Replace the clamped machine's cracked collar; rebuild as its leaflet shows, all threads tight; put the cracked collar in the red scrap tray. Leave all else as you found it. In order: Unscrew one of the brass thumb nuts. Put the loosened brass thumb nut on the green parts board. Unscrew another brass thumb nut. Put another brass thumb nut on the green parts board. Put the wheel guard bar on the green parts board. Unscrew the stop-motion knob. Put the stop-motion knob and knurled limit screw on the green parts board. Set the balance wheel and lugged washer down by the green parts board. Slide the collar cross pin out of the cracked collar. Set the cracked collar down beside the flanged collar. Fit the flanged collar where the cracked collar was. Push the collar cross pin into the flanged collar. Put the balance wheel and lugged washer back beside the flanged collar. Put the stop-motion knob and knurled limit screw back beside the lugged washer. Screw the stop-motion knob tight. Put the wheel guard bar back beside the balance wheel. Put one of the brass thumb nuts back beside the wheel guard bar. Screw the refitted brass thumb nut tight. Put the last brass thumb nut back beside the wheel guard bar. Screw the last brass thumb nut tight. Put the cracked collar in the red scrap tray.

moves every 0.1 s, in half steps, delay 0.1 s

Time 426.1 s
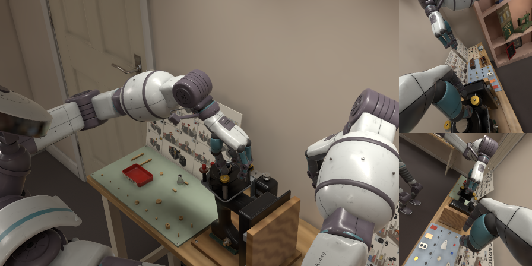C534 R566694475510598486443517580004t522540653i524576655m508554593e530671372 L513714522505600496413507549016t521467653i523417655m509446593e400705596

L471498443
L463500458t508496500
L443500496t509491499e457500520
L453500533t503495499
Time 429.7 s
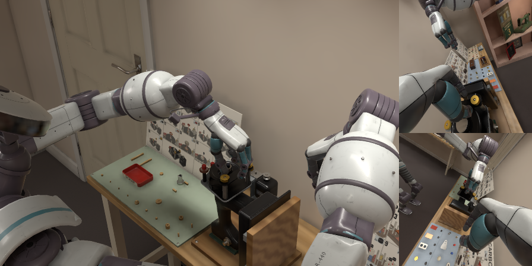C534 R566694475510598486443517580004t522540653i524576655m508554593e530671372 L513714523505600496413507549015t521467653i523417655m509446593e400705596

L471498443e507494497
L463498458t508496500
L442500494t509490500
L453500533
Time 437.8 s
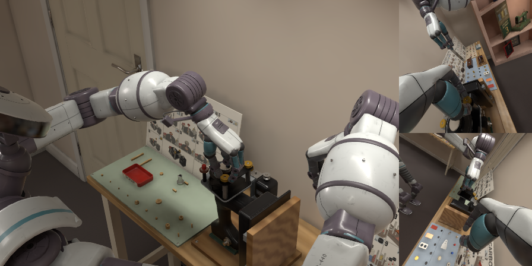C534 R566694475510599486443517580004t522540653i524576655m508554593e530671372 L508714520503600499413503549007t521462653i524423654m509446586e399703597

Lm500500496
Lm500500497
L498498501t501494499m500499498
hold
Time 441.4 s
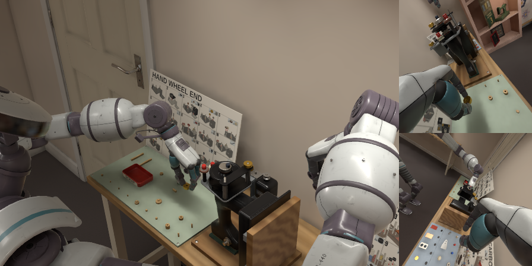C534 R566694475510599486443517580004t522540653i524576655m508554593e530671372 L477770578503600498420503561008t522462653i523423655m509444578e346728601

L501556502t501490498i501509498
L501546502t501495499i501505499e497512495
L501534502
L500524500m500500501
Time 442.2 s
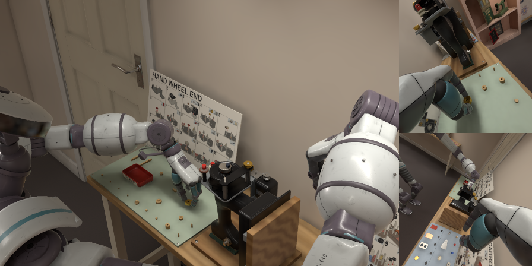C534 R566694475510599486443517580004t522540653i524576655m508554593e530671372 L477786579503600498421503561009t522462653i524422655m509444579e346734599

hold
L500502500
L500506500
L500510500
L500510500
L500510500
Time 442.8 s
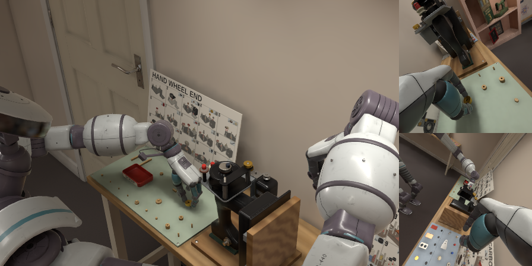C534 R566694475510599486443517580004t522540653i524576655m508554593e530671372 L477787579503600498421503561009t522462653i524422655m509444579e346734598

L500510500
L500510500
L500510500
L500500500t501493498i501507498
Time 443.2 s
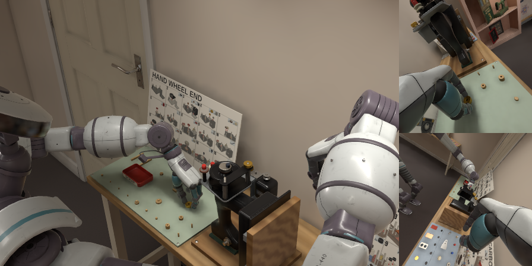C534 R566694475510599486443517580004t522540653i524576655m508554593e530671372 L477789579503600498421503561009t522462653i524422655m509444579e346735598

Li501508498
hold
Li501507498m500500499
hold
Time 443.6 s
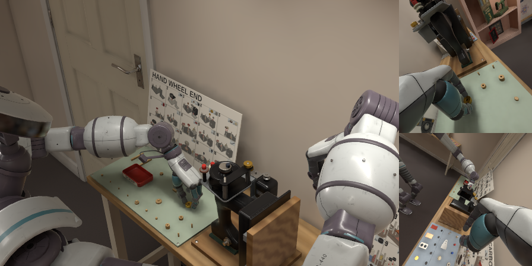C534 R566694475510599486443517580004t522540653i524576655m508554593e530671372 L478789579502600498421503561009t522462653i524422655m509444579e346735598

hold
Lt501495499i501505499
Lt500499500i500501500
L498500501t500501500i500499500
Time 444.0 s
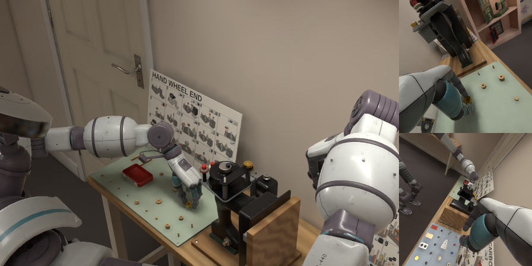C534 R566694475510599486443517580004t522540653i524576655m508554593e530671372 L478789579503600498421503561009t522462653i524422655m509444578e346735598

hold
Lt500501500i500499500
Lt500501500
Lt500504500i499496500
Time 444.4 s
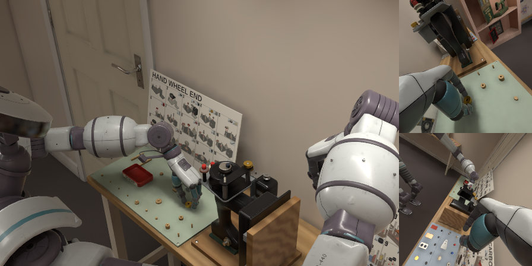C534 R566694475510599486443517580004t522540653i524576655m508554593e530671372 L477789579503600498421503561011t522464653i524420655m509444578e346735598

Lt500508500i499494500m500501506
Lt500509500m500502509
Lt500507500m500501510
Lm499500507
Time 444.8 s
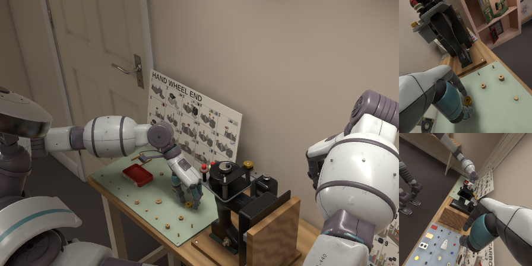C534 R566694475510599486443517580004t522540653i524576655m508554593e530671372 L477789579503600498421503561021t522472653i523414655m509446586e346735598

Lm499499505
hold
Lm500500502
Lt499500500
Lt499499500
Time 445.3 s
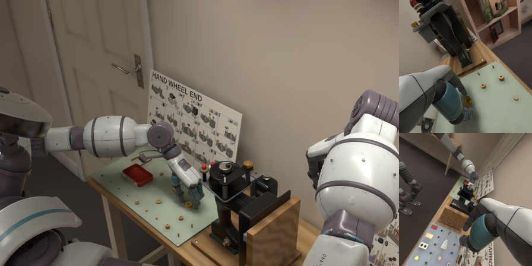C534 R566694475510599486443517580004t522540653i524576655m508554593e530671372 L477789579503600498421503561023t521473653i523414655m508446592e346735598

hold
L500494500t500498500
L500476500
L502452499500502500500i499499499
L502426499
L504408498500504500500i500499500
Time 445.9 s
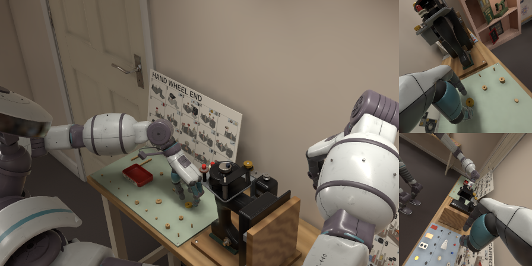C534 R566694475510599486443517580004t522540653i524576655m508554593e530671372 L477784579503600498421503561021t521472653i523414655m508446592e346734599

L504392500e511458519
L504386500499504498500e516454519
L504384500498504501500e519454518
L506386499498506501500e523456516
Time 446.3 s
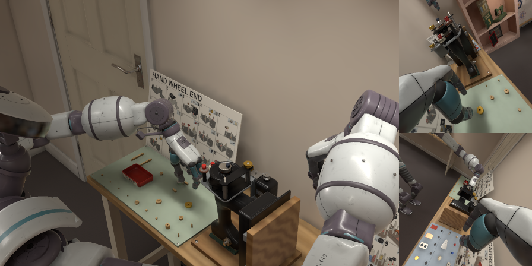C534 R566694475510599486443517580004t522540653i524576655m508554593e530671372 L478763579504600498422504563022t521472653i523413655m508446592e348726602

L508384498
L506384499498504501500
L506384499498504501500
L506384499500504500500
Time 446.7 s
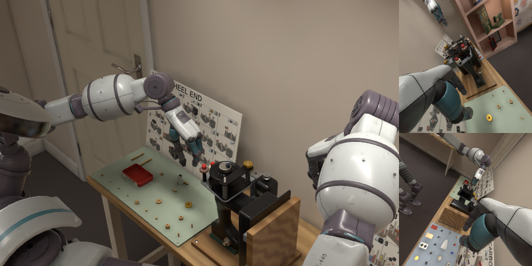C534 R566694475510598486443517580004t522540653i524576655m508554593e530671372 L479740578503600497424504565022t521472653i523413655m508446592e353717605

L507386497500506500500e538448511
L515388491e544446508
L528394476498506501500e559450503
L545408459497506499500e573458497
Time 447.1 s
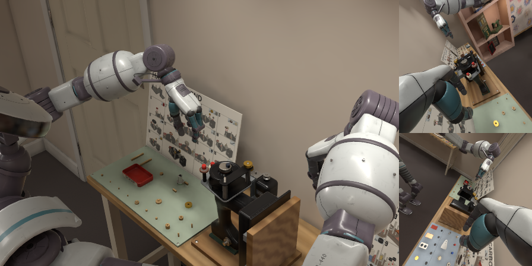C534 R566694475510598486443517580004t522540653i524576655m508554593e530671372 L481716578504600497427505568022t521472653i523413655m508446592e360707607

L561434443500508500500e588466490
L575460430500508500500e594476483
L580484421500506500500
L582496420499504498500
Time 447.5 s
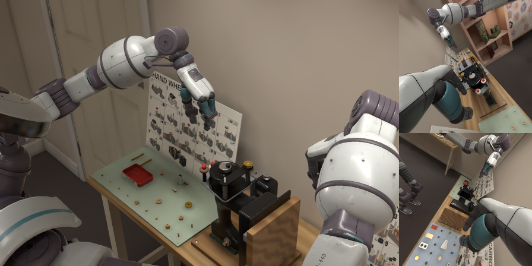C534 R566694475510598486443517580004t522540653i524576655m508554593e530671372 L493701567504600496430505572022t521472653i523413655m508446592e378699606

L578502422499506498500
L574502426499506498500
L566504434499504498500e568490470
L559504442499504498500
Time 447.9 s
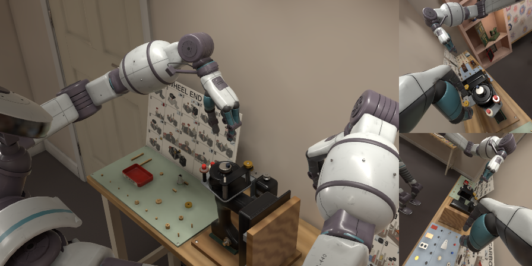C534 R566694475510598486443517580004t522540653i524576655m508554593e530671372 L509701551503600495433506574022t521472653i523413655m508446592e396699599

L548502451
L540502459500502496500
L532502470501502497500
L523502478499502498500
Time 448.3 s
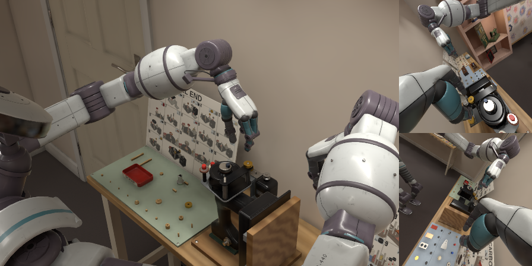C534 R566694475510598486443517580004t522540653i524576655m508554593e530671372 L520701540504600495435506576022t521472653i523413655m508446592e407697594

L512500488
hold
hold
hold
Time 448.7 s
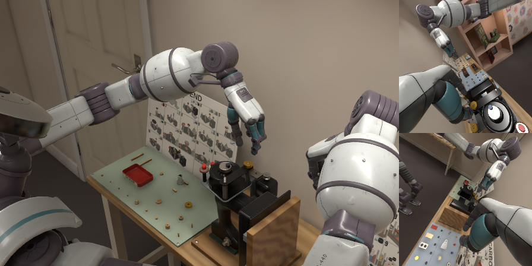C534 R566694475510599486443517580004t522540653i524576655m508554593e530671372 L523701537504600495436507576022t521472653i523413655m508446592e411697592

hold
hold
L502508499500508500500
L504516498500516500500
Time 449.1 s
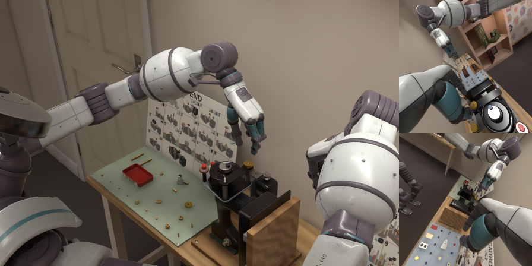C534 R566694475510599486443517580004t522540653i524576655m508554593e530671372 L523701537505600495436507576022t521472653i523413655m508446592e410697592

L505528496500524500500
L506532495500526500500
L505534496500526500500
L505532496500522500500
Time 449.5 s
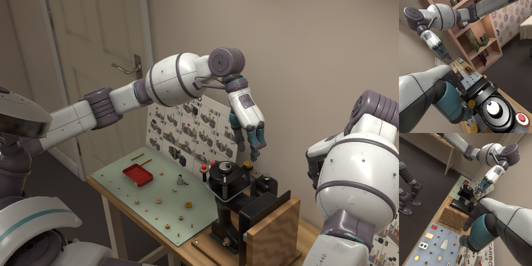C534 R566694475510598486443517580004t522540653i524576655m508554593e530671372 L524707536504600494450507586022t521472653i523413655m508446592e413700589

L501530497500518500500
L501526497500516500500e507506492
L500524500
L500520500501506502500
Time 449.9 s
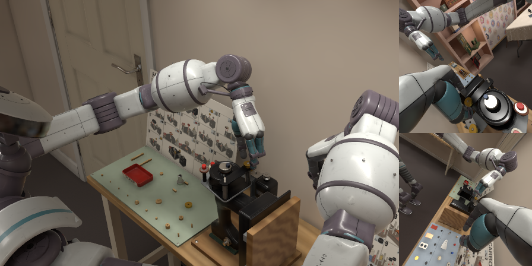C534 R566694475510598486443517580004t522540653i524576655m508554593e530671372 L524713536503600493461507592022t521472653i523413655m508446592e416703587

hold
hold
hold
L500500500t500497500i500504500
Lt500495500i500505500
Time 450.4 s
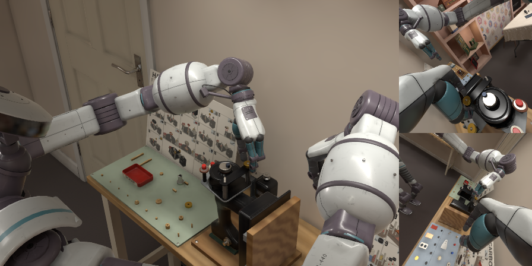C534 R566694475510599486443517580004t522540653i524576655m508554593e530671372 L524715536502600494463507592022t521471653i523413655m508446592e416704586

Li500506500
Lt500496500i501506500
Lt500497500i501506500
Lt500497500i501506500
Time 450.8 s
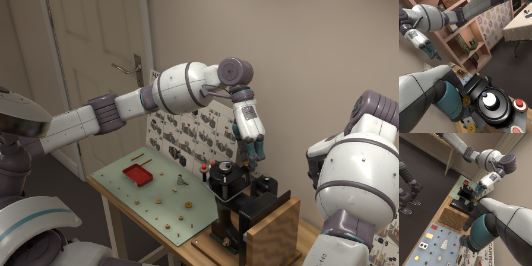C534 R566694475510599486443517580004t522540653i524576655m508554593e530671372 L524715536502600494462507592013t521466653i523420655m508446592e416704586

Lt500496500i500501500
Lt500496500
Lt500496500
Lt500495499i501509498
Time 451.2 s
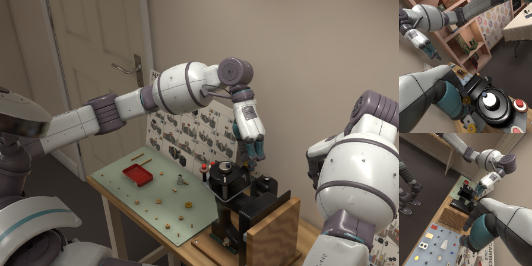C534 R566694475510599486443517580004t522540653i524576655m508554593e530671372 L524715536502600494462507592009t522463653i524421655m508446592e416704586

Lt501484495i503521493m500500497
Lt503473490i506532488m500501496
L500500500500492500500t503470488i506533486m500500496
L498500501500476500500m500500496
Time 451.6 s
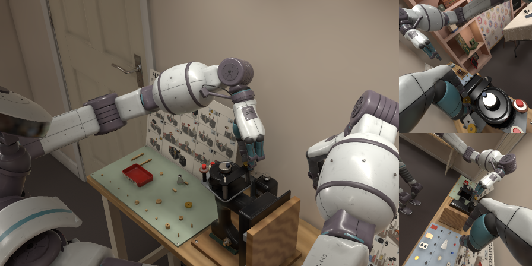C534 R566694475510599486443517580004t522540653i524576655m508554593e530671372 L524715535502600494462507592005t522461653i524424655m508446589e416704586

L499500503499466498500m500500496
L498500501499462498500i505532486m500500496
L498500501500460500500t506470489m500500496
L501500502500460500500e468494522
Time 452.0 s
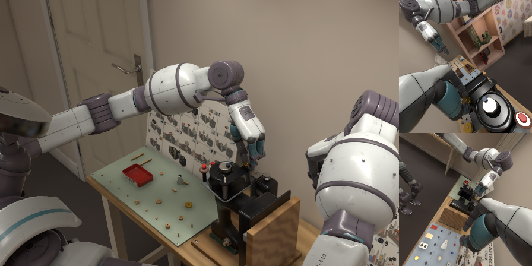C534 R566694475510599486443517580004t522540653i524576655m508554593e530671372 L524715535504600494441507581005t518460652i525424655m508446584e411705589

L501500502500460500500m500500496
L498500501502462499500
L498500501501462497500
L499500503499460498500t508470489m500498498
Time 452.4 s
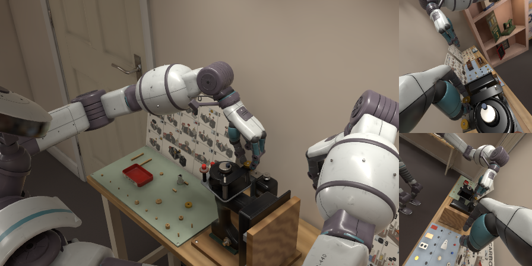C534 R566694475510599486443517580004t522540653i524576655m508554593e530671372 L524715536505600496421506562005t519460652i525424655m508446580e406704593

L499500503500468500500
hold
L500500500
hold
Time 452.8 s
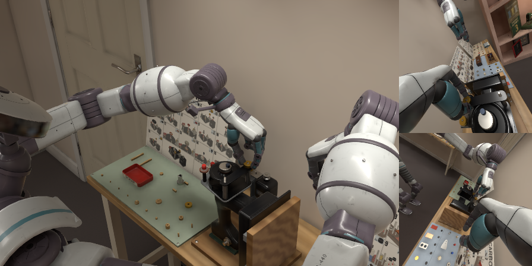C534 R566694475510599486443517580004t522540653i524576655m508554593e530671372 L524715536506600497412507547006t521461653i525424655m508444578e403703595

hold
Lt503484495i502517494
Lt499500500i500501500
Lt500501500i500499500
hold
Lt501500500i500500499
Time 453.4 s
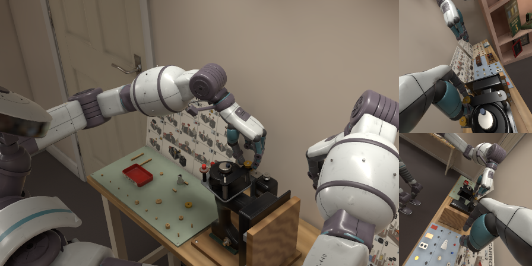C534 R566694475510599486443517580004t522540653i524576655m508554593e530671372 L524715536506600497412507547009t520463653i525422655m508444578e403703595

Lt501501500i500500499
Lt500505500i499496500m500500501
Lt500507500i498494500m500501506
Lt500504500i498494500m500500507
Li499498500m500500507
Lt501499500m500499505
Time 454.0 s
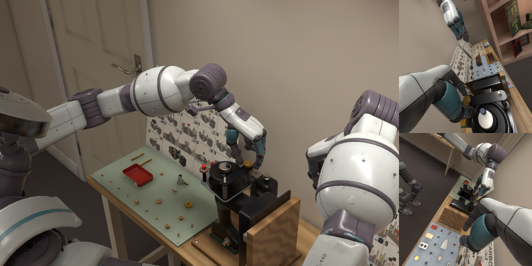C534 R566694475510599486443517580004t522540653i524576655m508554593e530671372 L524715536506600497412507547018t521469653i523416655m508445583e403703595

Lm500500503
Lm500500503
hold
Lm500500502
L497500499500508500500m500501504
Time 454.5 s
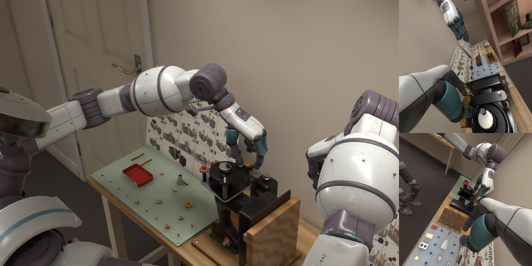C534 R566694475510599486443517580004t522540653i524576655m508554593e530671372 L524715536506600497412507547017t521468653i523416655m509444590e403703595

L494500496500522500500m500501503
L491498495500532500500
L489498496500536500500
L489498496498536501500
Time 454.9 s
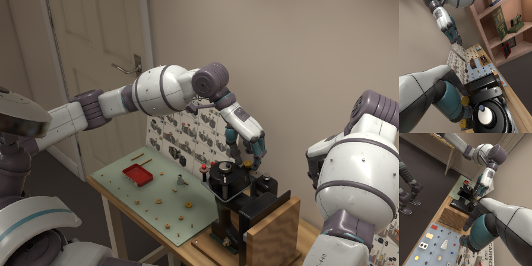C534 R566694475510599486443517580004t522540653i524576655m508554593e530671372 L523715535506600496421507561017t521468653i523416655m509445593e404704594

L489500496498536501500e514498493
L489498496500538500500
L491496495500538500500
L490498493500536500500
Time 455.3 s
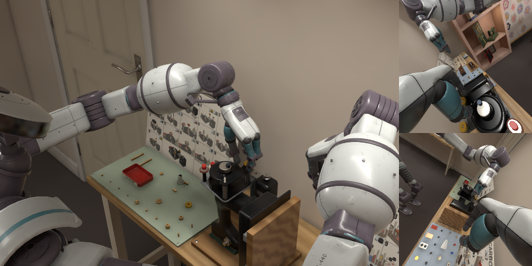C534 R566694475510598486443517580004t522540653i524576655m508554593e530671372 L520715534505600495440507579017t521468653i523416655m509445593e406704593

L491500495501536502500
L487500506501528502500
L483498526499516503500
L498500534
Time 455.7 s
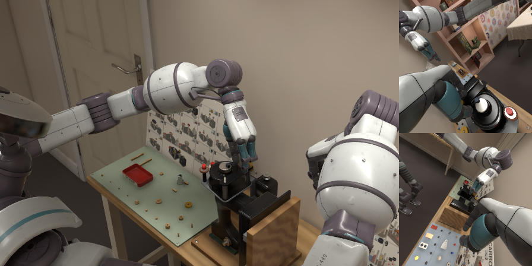C534 R566694475510599486443517580004t522540653i524576655m508554593e530671372 L518714534504600494459507591017t521468653i523416655m509445593e410705590

L531500523
L554500517e536480479
L560502529502498499500i499501500e537476480
L557506518i499505499e535482479
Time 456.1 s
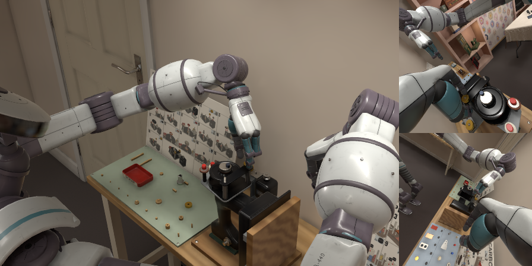C534 R566693475510598486443517580004t522540653i524576655m508554593e530671372 L523713539503600493460508591019t521468653i523412655m509445593e414703588

L548508471i500506499e540492472
L519500442i500502499
L475498456i499500500
L446498474i500499500
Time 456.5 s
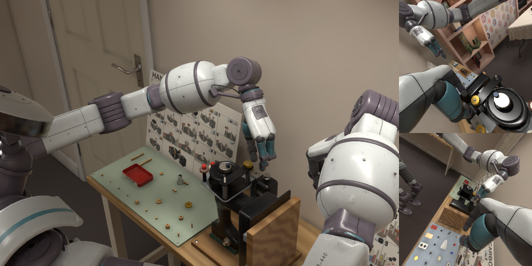C534 R567694475510598486443517580004t522540653i524576655m508554593e530671372 L531715534502600493459507591016t521468653i523418654m509445593e421701584

L441498472
L448500487t506495500
L454500530t507491500e455506527
L482500555t503495500e470496521
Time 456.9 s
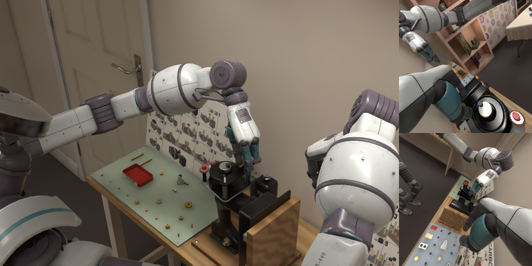C534 R566694476510598486443517580004t522540653i524576655m508554593e530671372 L521714531504600494459507591019t520471653i523417654m509445593e414704588

L521500541t500499500e508486498
L551504525
L561502531t498501500
L556506516t499501500i499505500
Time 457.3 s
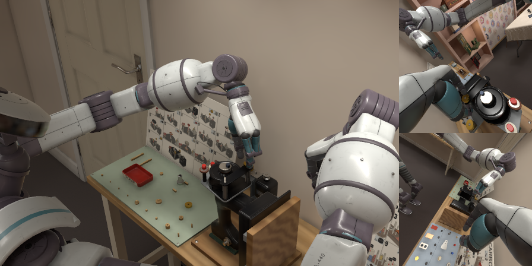C534 R566693475510598486443517580004t522540653i524576655m508554593e530671372 L522713538503600493460508591017t522466653i524412655m509445593e413703589

L547506469i499506500
L518502443i500502500
L475498456
L446496474i500499500e462512527
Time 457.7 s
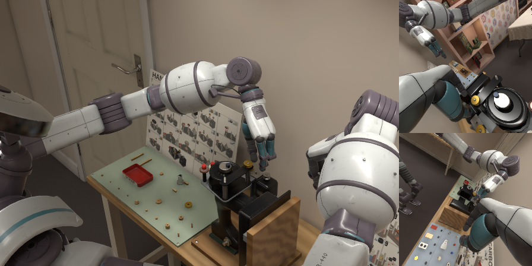C534 R567694475510599486443517580004t522540653i524576655m508554593e530671372 L531715534502600493459507591015t521467653i523417655m509445593e421701583

L443498472i500499500e462510527
L448500487t507496500
L453500531t508491499
L482498555t503495499
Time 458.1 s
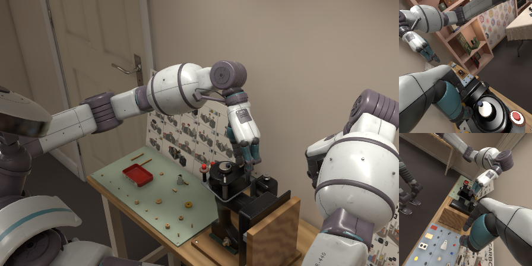C534 R566694475510598486443517580004t522540653i524576655m508554593e530671372 L520714532504600494459507591017t521469654i523417655m509445593e413704588

L522500538t500499500
L552502522
L559502532t499501500
L555504518i499505499
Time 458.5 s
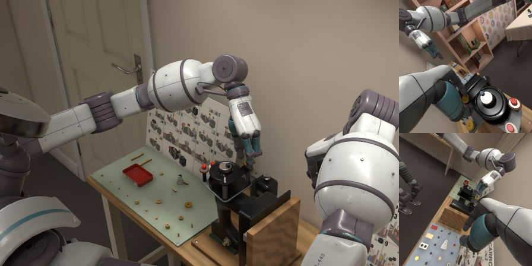C534 R566694475510598486443517580004t522540653i524576655m508554593e530671372 L524714539503600493460508591018t522467653i523411656m509445593e413703588

L547504469i499507499e540484472
L519500442i500502500
L475496456
L446498474
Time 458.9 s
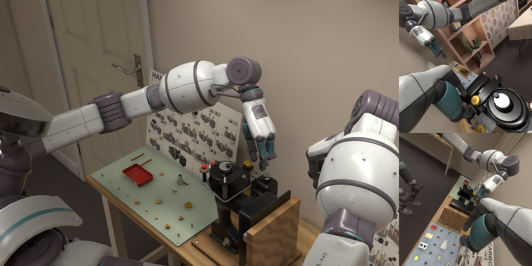C534 R566694475510598486443517580004t522540653i524576655m508554593e530671372 L531714534502600494459507591015t522467653i523417655m509445593e421701584

L443500472
L448500487t507496500
L453500531t507491500e456506529
L482498555
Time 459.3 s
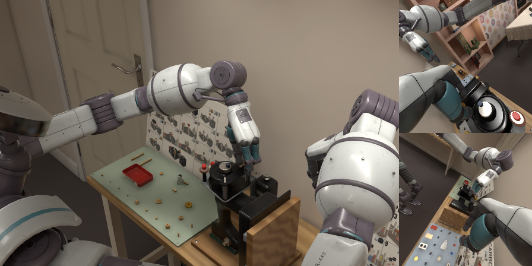C534 R566694475510598486443517580004t522540653i524576655m508554593e530671372 L520714532504600494459507591017t521469653i523417655m509445593e414704588

L523500540t500499500
L553502524
L561504531t498501500
L555506518t499501500
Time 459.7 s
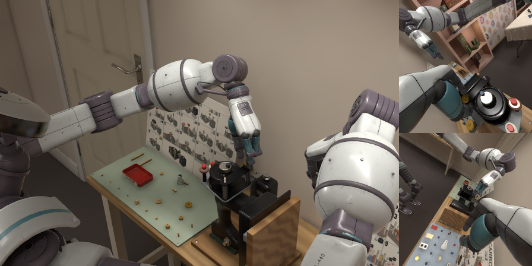C534 R566693475510598486443517580004t522540653i524576655m508554593e530671372 L524713539503600493460508591018t522466653i523411656m509445593e413703588

L546504470i500506499e540486472
L518500443e525496482
L477496456i500500499e490506507
L448498474e464516526
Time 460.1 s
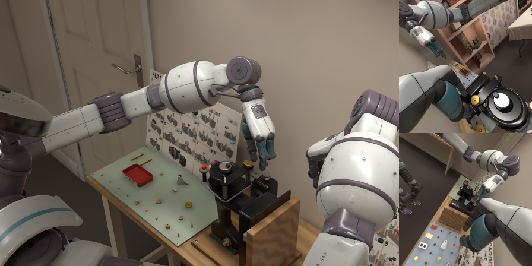C534 R566694475510598486443517580004t522540653i524576655m508554593e530671372 L530714534502600494459507591015t522467653i523417655m509445593e421701584

L443498472i500499500e463516524
L445500486t507496500e464514521
L452498529t508491499e455510527
L480500556t503495499
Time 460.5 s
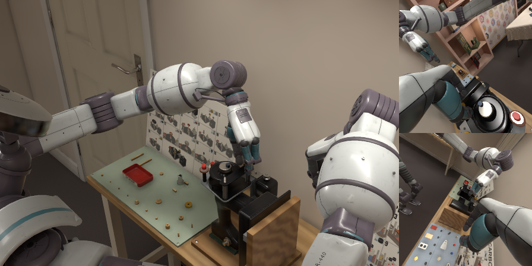C534 R566694475510598486443517580004t522540653i524576655m508554593e530671372 L520714532504600494459507591018t521469654i523416655m509445593e413703588

L523502540t500499500
L553502524
L561502531
L555504518t499501500i499506499
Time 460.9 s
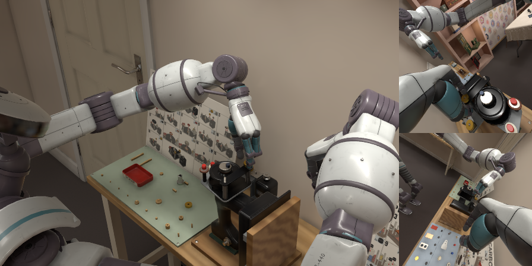C534 R566694475510598486443517580004t522540653i524576655m508554593e530671372 L524714539503600493460508591018t522467653i523411655m509445593e413703589

L547502469i500507499e540484472
L519498442i500502500
L475496456
L446500474
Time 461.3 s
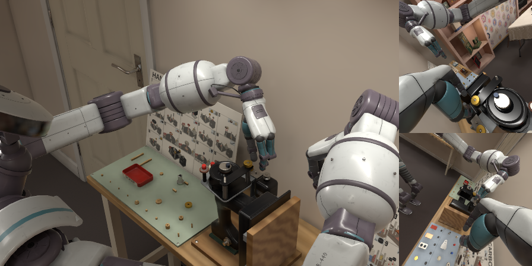C534 R566694475510598486443517580004t522540653i524576655m508554593e530671372 L531714534503600494459507591016t522468653i523417655m509445593e421700584

L443500472
L448500487t507496500
L454500530t507491499
L482500555e470496521
